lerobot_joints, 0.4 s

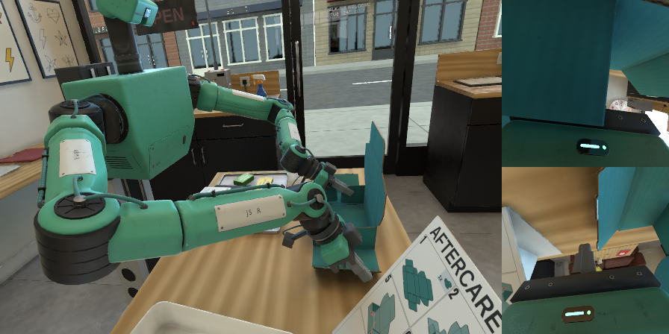R joints 76 46 -93 95 50 -55 56, 720 -246 63, 57 7 -82, -11 99 0, 0. L joints 66 35 -93 105 9 -75 93, 677 141 51, 82 8 -56, -10 99 0, 2. Torso joints 624. Base. Camera 699 -760 525, -34 86 -38, 94 32 -11
{"right_j1.pos": 76.1, "right_j2.pos": 46.4, "right_j3.pos": -92.6, "right_j4.pos": 95.3, "right_j5.pos": 50.0, "right_j6.pos": -54.9, "right_j7.pos": 55.8, "right_grip.pos": 0, "left_j1.pos": 65.8, "left_j2.pos": 35.2, "left_j3.pos": -92.8, "left_j4.pos": 105.3, "left_j5.pos": 8.6, "left_j6.pos": -74.8, "left_j7.pos": 92.6, "left_grip.pos": 2, "t1.pos": 624.5, "forward.pos": 0.0, "left.pos": 0.0, "turn_left.pos": 0.0}

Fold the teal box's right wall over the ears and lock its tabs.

{"right_j1.pos": 72.9, "right_j2.pos": 40.8, "right_j3.pos": -94.0, "right_j4.pos": 94.2, "right_j5.pos": 43.7, "right_j6.pos": -55.8, "right_j7.pos": 63.1, "right_grip.pos": 0, "left_j1.pos": 65.6, "left_j2.pos": 35.2, "left_j3.pos": -92.9, "left_j4.pos": 105.3, "left_j5.pos": 7.7, "left_j6.pos": -74.8, "left_j7.pos": 93.0, "left_grip.pos": 0, "t1.pos": 623.4, "forward.pos": 0.0, "left.pos": 0.0, "turn_left.pos": 0.0}
